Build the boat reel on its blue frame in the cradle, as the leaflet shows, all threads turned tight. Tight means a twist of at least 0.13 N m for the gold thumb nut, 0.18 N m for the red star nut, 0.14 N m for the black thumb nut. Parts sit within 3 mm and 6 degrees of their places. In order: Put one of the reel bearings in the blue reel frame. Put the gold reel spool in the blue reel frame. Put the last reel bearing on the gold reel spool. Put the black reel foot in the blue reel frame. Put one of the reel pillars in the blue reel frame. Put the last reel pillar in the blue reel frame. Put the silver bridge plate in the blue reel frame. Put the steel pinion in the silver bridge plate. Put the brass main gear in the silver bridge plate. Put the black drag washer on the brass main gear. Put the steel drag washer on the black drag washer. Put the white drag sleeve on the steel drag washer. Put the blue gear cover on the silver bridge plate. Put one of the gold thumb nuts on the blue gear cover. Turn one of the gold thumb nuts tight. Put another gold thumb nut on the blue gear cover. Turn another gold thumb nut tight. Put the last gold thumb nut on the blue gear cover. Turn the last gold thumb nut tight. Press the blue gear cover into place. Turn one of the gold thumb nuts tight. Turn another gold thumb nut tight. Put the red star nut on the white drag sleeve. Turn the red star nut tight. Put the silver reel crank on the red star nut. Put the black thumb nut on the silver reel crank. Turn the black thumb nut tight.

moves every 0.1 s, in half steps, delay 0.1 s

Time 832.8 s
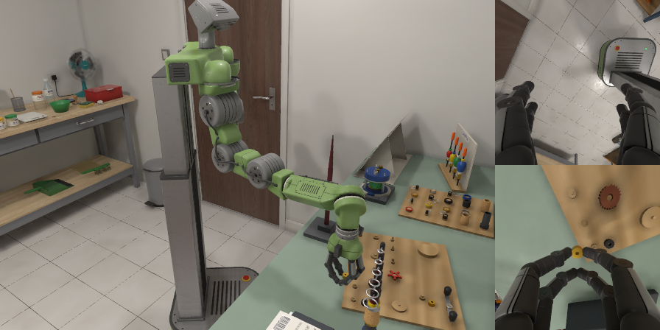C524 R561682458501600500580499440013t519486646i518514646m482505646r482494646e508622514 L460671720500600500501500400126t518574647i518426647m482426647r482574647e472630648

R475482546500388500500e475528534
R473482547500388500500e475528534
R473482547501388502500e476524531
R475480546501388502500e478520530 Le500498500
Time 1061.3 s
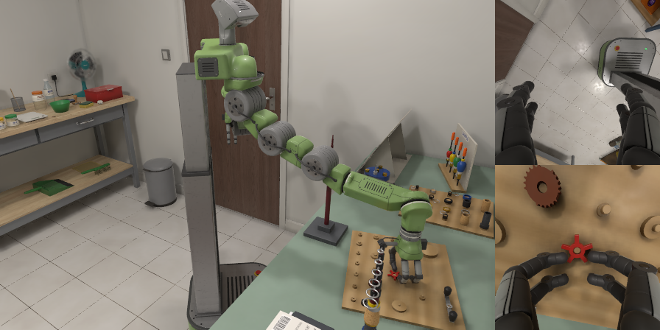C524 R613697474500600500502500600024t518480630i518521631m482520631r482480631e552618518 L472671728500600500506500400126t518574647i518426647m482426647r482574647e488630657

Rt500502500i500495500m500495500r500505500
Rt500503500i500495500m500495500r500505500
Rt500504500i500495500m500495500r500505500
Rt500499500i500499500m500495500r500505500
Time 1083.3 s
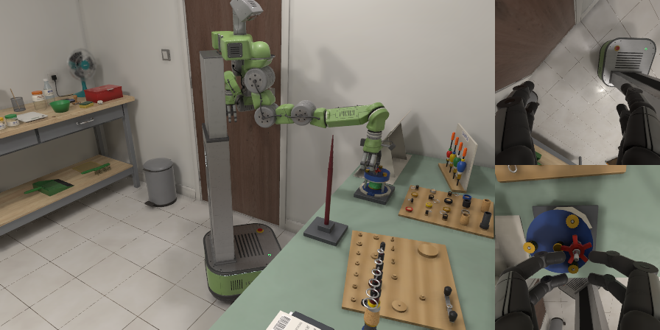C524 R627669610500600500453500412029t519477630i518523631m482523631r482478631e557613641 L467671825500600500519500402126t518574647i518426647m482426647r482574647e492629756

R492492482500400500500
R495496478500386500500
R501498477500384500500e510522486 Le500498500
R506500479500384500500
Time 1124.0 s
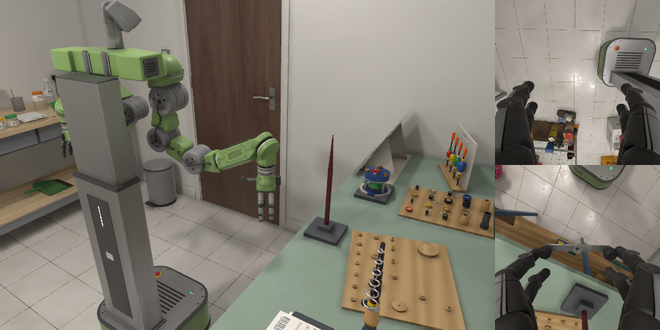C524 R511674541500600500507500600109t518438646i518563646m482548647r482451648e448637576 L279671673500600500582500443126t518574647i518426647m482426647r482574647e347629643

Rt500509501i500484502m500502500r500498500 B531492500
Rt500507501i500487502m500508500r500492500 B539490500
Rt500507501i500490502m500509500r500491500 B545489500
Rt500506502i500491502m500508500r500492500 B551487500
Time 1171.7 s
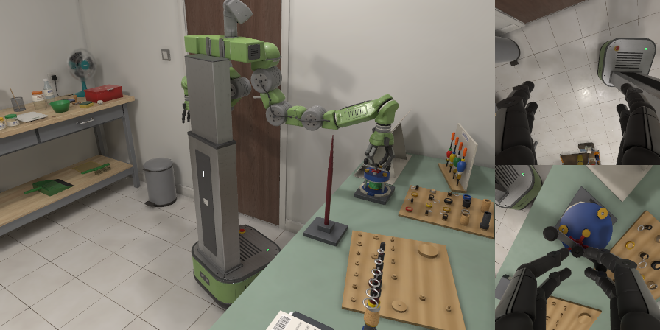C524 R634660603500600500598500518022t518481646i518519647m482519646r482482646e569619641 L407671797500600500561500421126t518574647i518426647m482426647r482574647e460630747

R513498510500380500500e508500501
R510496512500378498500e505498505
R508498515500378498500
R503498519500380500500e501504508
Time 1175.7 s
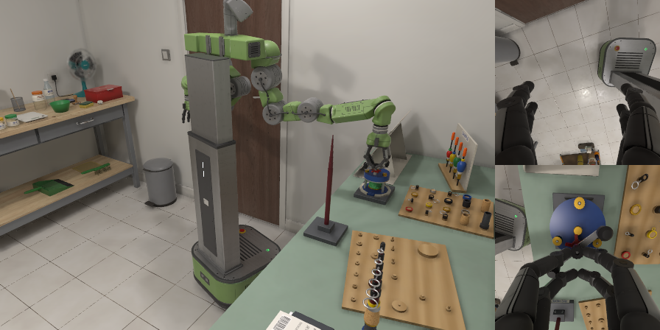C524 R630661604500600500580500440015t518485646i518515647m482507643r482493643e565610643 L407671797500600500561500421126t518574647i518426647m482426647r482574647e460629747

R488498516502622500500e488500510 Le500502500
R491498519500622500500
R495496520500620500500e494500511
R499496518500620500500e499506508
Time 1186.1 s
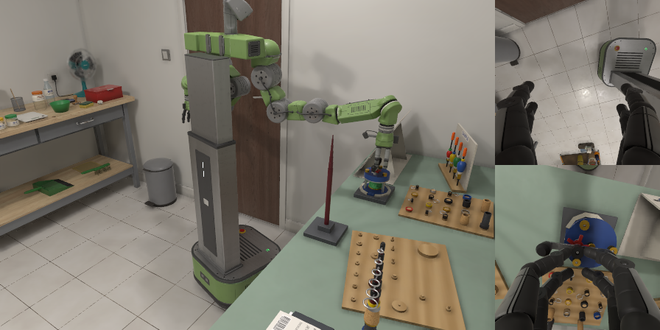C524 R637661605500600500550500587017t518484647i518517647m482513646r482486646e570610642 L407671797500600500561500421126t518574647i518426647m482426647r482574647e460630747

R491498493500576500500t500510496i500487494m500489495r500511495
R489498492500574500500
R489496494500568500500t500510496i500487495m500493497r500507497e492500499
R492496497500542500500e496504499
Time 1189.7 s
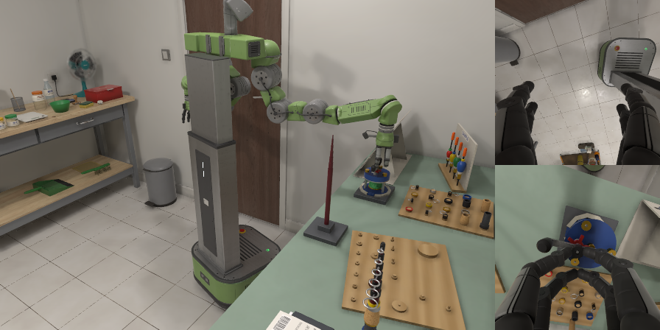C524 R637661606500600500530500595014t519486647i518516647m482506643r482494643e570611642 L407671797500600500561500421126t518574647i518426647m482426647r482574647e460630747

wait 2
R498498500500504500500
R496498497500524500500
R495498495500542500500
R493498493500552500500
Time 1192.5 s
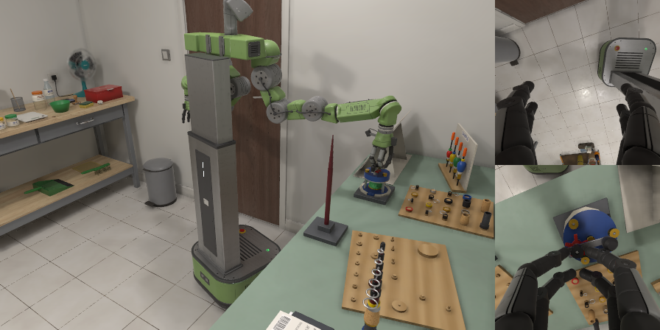C524 R636661604500600500578500562023t519481647i518520647m482511644r482489644e569608642 L407671797500600500561500421126t518574647i518426647m482426647r482574647e460630747

R500494502500484498500m500506502r500494502
R503490507500452498500i500499500
R504492511498428500500
R504500513498418500500
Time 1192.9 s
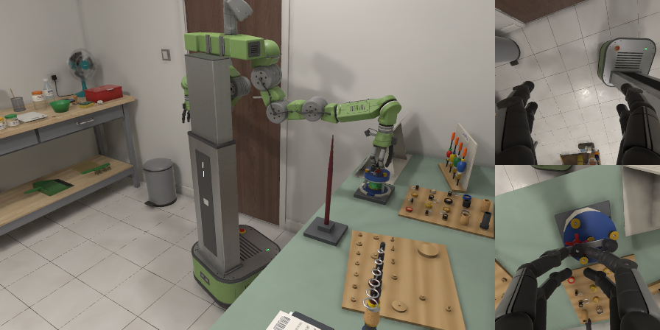C524 R636661604500600501568499573023t519481647i518519646m482517646r482483646e569608642 L407671797500600500561500421126t518574647i518426647m482426647r482574647e460630747

R503506510500434500500t500506500i500495500m500496501r500504501
R499502504500466500500i500494500
Rm500495500
Rt500500499i500499500m500494500r500506500
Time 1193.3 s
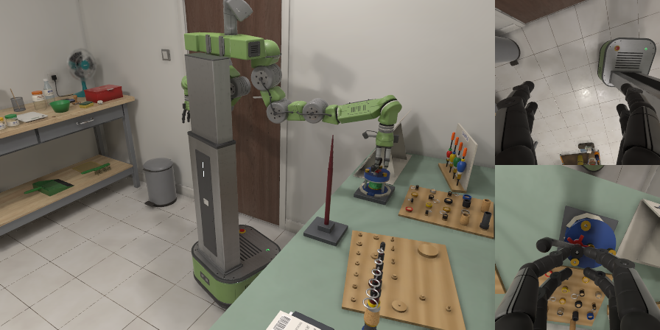C524 R637661606500600500530500595017t519484647i518517648m482515647r482485647e570611642 L407671797500600500561500421126t518574647i518426647m482426647r482574647e460630747

Rt500508497i500488495m500491496r500509496
Rt500515493i500479490m500483491r500518491
Rt500520491i500471485m500477487r500523487
Ri500472486m500482490r500518490
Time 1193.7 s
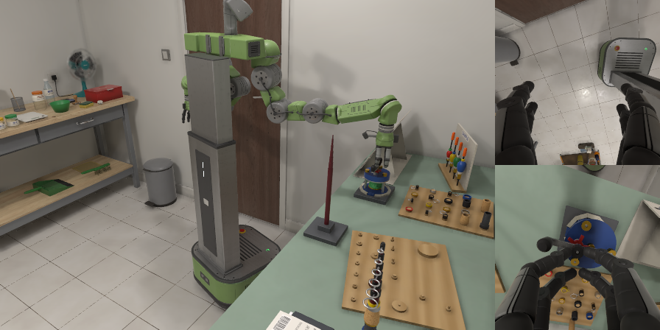C524 R637661606500600500530500595014t519486646i518516647m482506643r482494643e570611642 L407671797500600500561500421126t518574647i518426647m482426647r482574647e460630747

hold
hold
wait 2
R498498500500512500500
R496498497500532500500
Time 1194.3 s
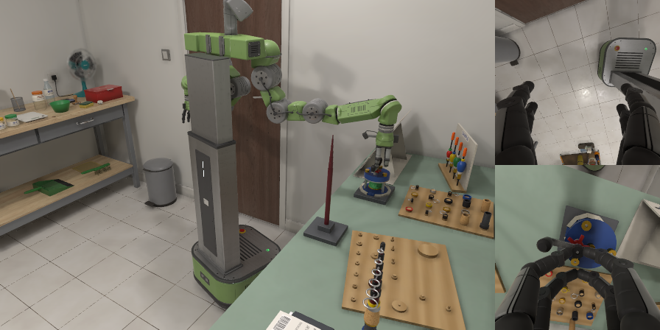C524 R637661606500600500533500594013t519486646i518515647m482505643r482495643e570611642 L407671797500600500561500421126t518574647i518426647m482426647r482574647e460630747

R495496495500546500500
R493498493500552500500e499498496
R495498495500542500500
R496496497500522500500
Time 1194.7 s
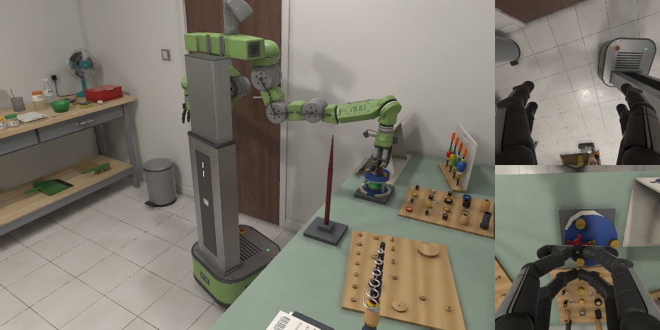C524 R636661605500600500559500580013t518486646i518515647m482505643r482495643e570610642 L407671797500600500561500421126t518574647i518426647m482426647r482574647e460630747

hold
hold
hold
R496498499500524500500
R492498497500544500500
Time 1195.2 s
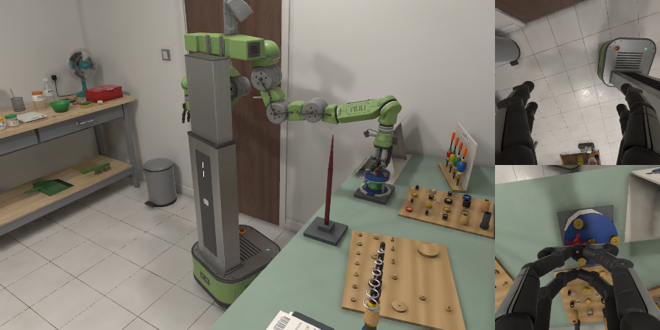C524 R636661605500600500564500577013t518486646i518515647m482505643r482495643e570610642 L407671797500600500561500421126t518574647i518426647m482426647r482574647e460630747

R494496497500534498500
hold
R498498502500502500500
R498498502
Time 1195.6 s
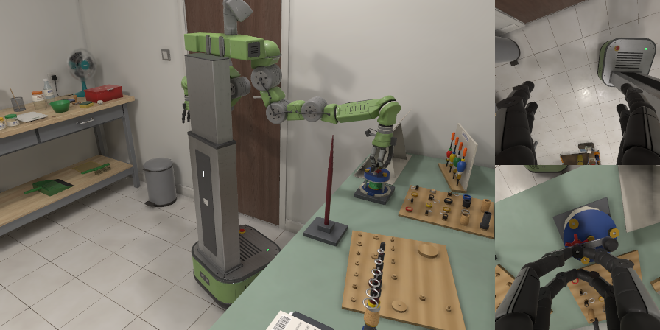C524 R636661604501600500578500563013t518486646i518515647m482505643r482495643e569609642 L407671797500600500561500421126t518574647i518426647m482426647r482574647e460630747

Rt500514494i500479491m500488494r500513494
Rt500505498i500493497m500496498r500504498
Rt500499500i500501500m500501500r500499500
Rt500499500i500501500m500501500r500499500
Rt500498500i500502500m500501500r500498500
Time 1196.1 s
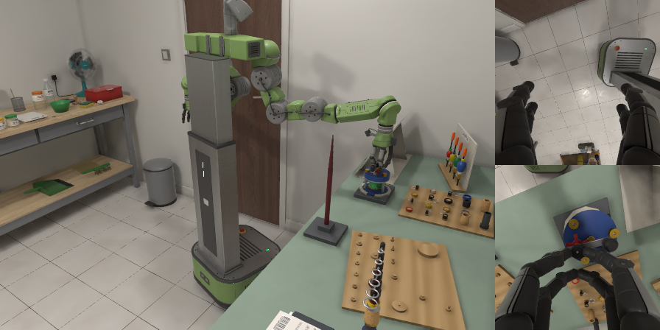C524 R636661604500600500578500563015t518485647i518516647m482506643r482494643e569609642 L407671797500600500561500421126t518574647i518426647m482426647r482574647e460630747

Rt500498500i500502500m500502500r500498500
Rt500497500i500503500m500503500r500497500
Ri500502500r500498500
Rt501499500i500501500m500506502r500494502
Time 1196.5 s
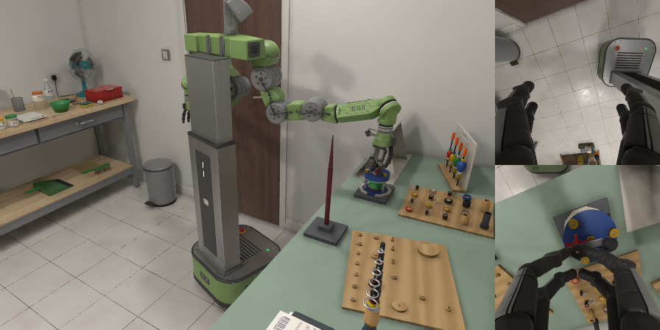C524 R636661604500600500578500562022t518481647i518519647m482509643r482491644e569609642 L407671797500600500561500421126t518574647i518426647m482426647r482574647e460630747

Rm500507502r500493502
R498496502500496500500m500507503r500493503
R501492504500468500500m500506502r500495502
R505490509500438500500r500497501
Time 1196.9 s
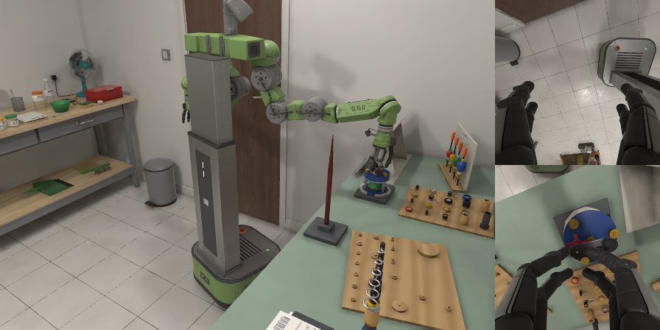C524 R636661604500600500573500569023t519481647i518520647m482517646r482483646e569609642 L407671797500600500561500421126t518574647i518426647m482426647r482574647e460630747

R504496511500420500500r500498500
R503504510500422500500t500503500i500497500m500497500r500503500
R501506508500450500500t500506500i500494500m500495500r500505500
hold
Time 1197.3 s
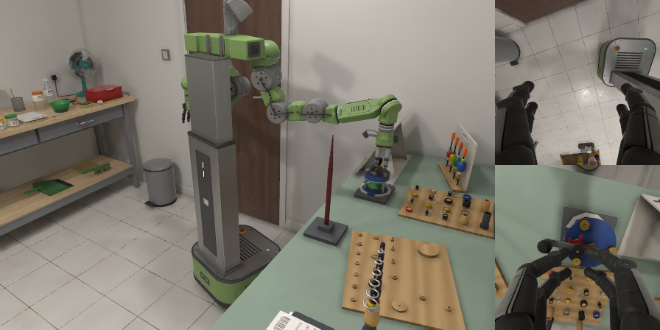C524 R637661606500600500533500594020t519482647i518519647m482517647r482483647e570611642 L407671797500600500561500421126t518574647i518426647m482426647r482574647e460630747

Rt500501500i500494500m500495500r500505500
Ri500499499m500495500r500505500
Rm500495500r500505500
Rm500495500r500505500
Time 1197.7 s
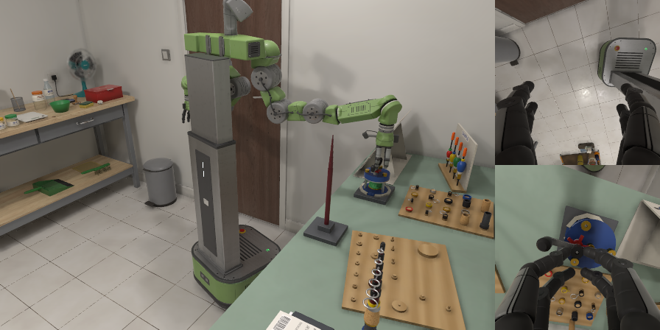C524 R637661606500600500530500595017t519483647i518516647m482511647r482489647e570611642 L407671797500600500561500421126t518574647i518426647m482426647r482574647e460630747

Rm500495500r500505500
Rm500495500r500505500
Rt500507498i500492497m500494497r500507497
Rt500516493i500479491m500482489r500518489
Rt500523489i500468484m500472481r500529481
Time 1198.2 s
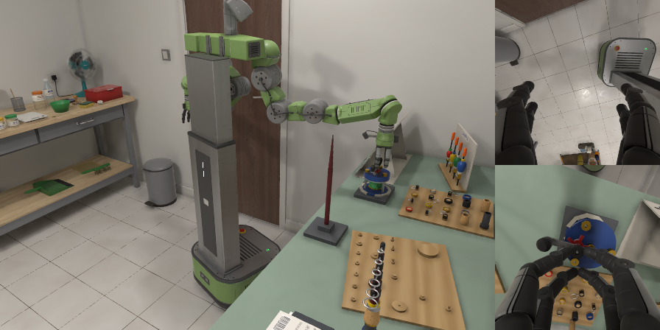C524 R637661606500600500531500595014t519485647i518515646m482506645r482495646e570611642 L407671797500600500561500421126t518574647i518426647m482426647r482574647e460630747

Rt500524488i500467482m500470480r500530480
Ri500467482
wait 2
R498496500500504498500
R496496497500520500500
R495496495500540500500
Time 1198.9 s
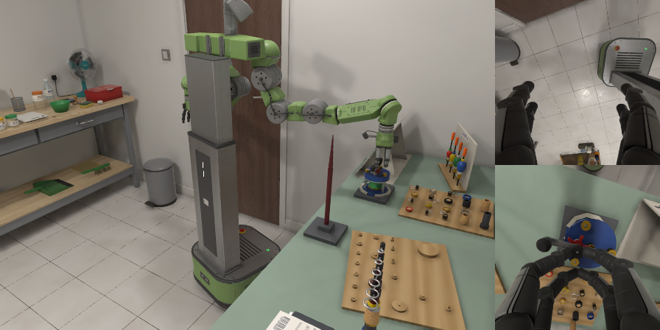C524 R637661606500600500536500593013t518486646i518515646m482505645r482495645e570611642 L407671797500600500561500421126t518574647i518426647m482426647r482574647e460630747

R493496493500552500500
R493496495500550500500
R494496497500532500500
hold
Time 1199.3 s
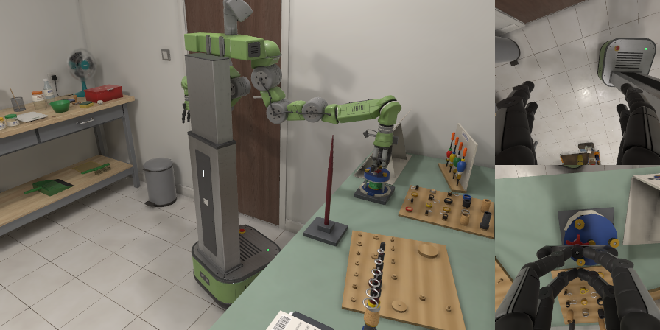C524 R636661605500600500562500579013t518486646i518515646m482505645r482495645e569609642 L407671797500600500561500421126t518574647i518426647m482426647r482574647e460630747

hold
hold
R496496497500524500500
R495496495500544500500
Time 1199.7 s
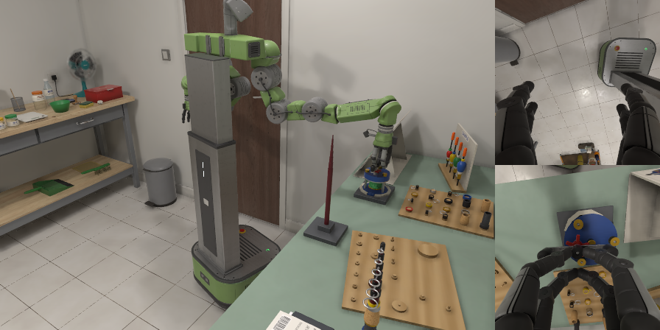C524 R636661605500600500567500574013t518486646i518515646m482505645r482495645e569609642 L407671797500600500561500421126t518574647i518426647m482426647r482574647e460630747

R494496497500536500500
hold
hold
hold
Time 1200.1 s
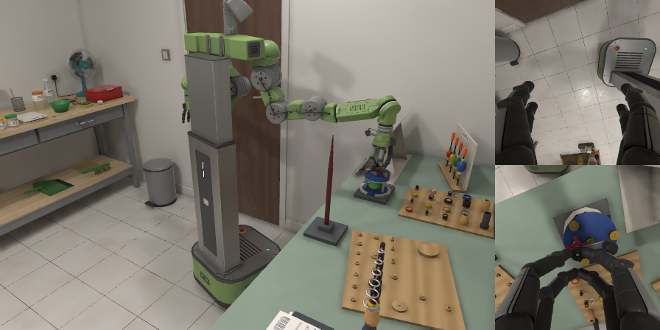C524 R636661604500600500578500562012t518486646i518514646m482505645r482495645e569608642 L407671797500600500561500421126t518574647i518426647m482426647r482574647e460630747

Rt500512495i500483493m500484492r500516492
Rt500501500i500499500m500499500r500501500
Rt500499500i500501500m500501500r500499500
Rt500499500i500501500m500501500r500499500
Rt500499499i500501499m500501499r500499499
R498500500t500498499i500502499m500502499r500498499
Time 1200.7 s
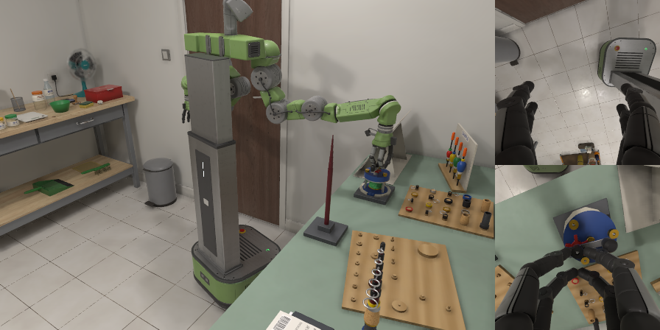C524 R636661604500600500578500562017t518483647i518517647m482507646r482493646e569608642 L407671797500600500561500421126t518574647i518426647m482426647r482574647e460630747

Rt500495499i500505499m500509500r500491500
Ri500504500m500510501r500489501
Rt500498500i500502500
Rt500502501i500499501m500505501
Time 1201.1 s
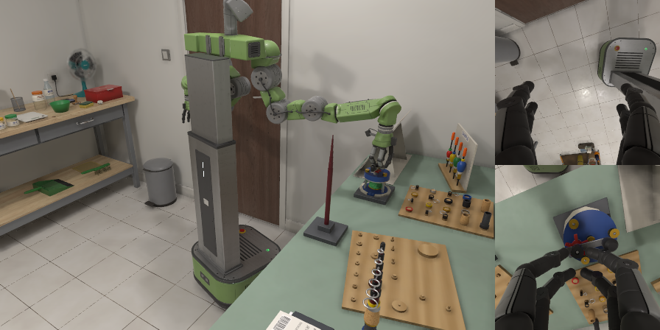C524 R636661604500600500578500562026t518479646i518521646m482515646r482485646e569608642 L407671797500600500561500421126t518574647i518426647m482426647r482574647e460630747

hold
Rr500499500
Ri500499500r500499500
Rm500501500
hold
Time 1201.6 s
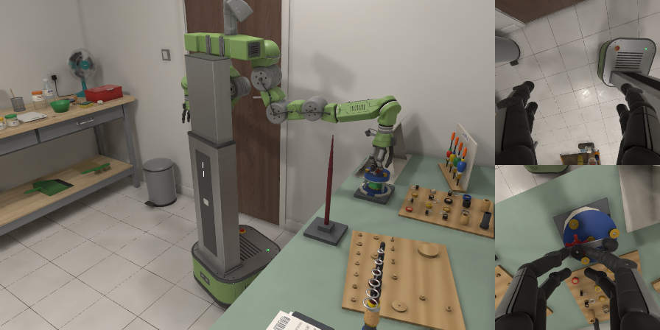C524 R636661604500600500578500562022t518481647i518519647m482519646r482481647e569608642 L407671797500600500561500421126t518574647i518426647m482426647r482574647e460630747

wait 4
R498486502e500506500
R496472501e502502498
R498454502e502486498 Le500504500
R496442501t500497500i500502500m500502500r500498500
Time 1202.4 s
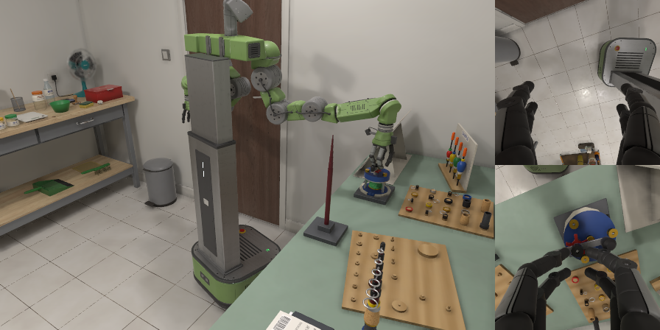C524 R635659604500600500578500562022t518481647i518519647m482519646r482481647e569609642 L407671797500600500561500421126t518574647i518426647m482426647r482574647e460631747

R491450505t500492500i500507500m500508500r500492500
R482464510t500486500i500513500m500513500r500487500
R469462518i500512500m500512500r500488500
R458452522e469492516
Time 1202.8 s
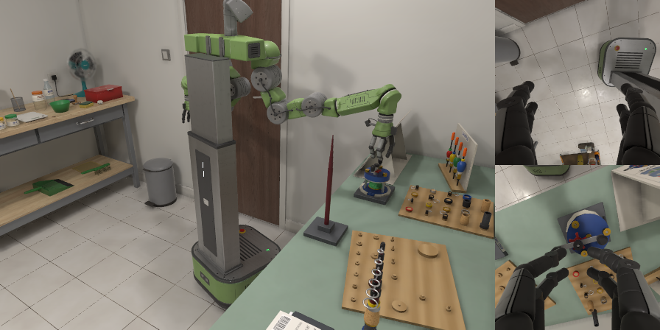C524 R634649605500600500578500562035t518474647i518525647m482525647r482475647e568603642 L407671797500600500561500421126t518574647i518426647m482426647r482574647e460631747

R456448524e469490516 Le500502500
R461454521e476486515 Le500504500
R474470514e485486508 Le500504500
R487486508e493496503
